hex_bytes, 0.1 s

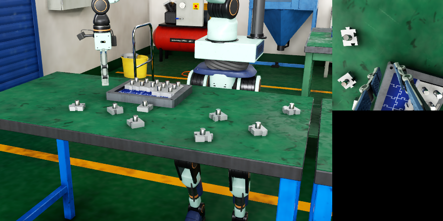R -240 391 1495, 0 100 1, -18 -1 98, 37. Base. Camera 480, 0 33 94, 100 0 0

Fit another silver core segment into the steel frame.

9087438007F77FC729BB4800800800
